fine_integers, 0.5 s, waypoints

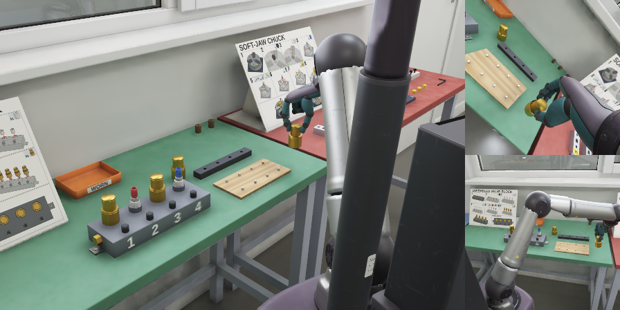R 580 -258 116, 0 0 -100, 87 49 0, 22, tips 15 28 124, 24 64 126, 6 64 125, -9 40 58, -21 40 53. Base. Camera -397 541 644, 77 -47 -44, -51 -86 2
58002,-25798,11563,15907,27046,50,2152,1462,2763,12448,2394,6412,12604,639,6418,12493,-941,4043,5794,-2102,4015,5256,0,0,0

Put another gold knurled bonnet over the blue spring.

56732,-12256,15563,8384,30312,30,720,1663,4560,11948,2212,5318,12290,618,5741,12217,-948,4125,5673,-2097,4111,5111,5,-20,-12
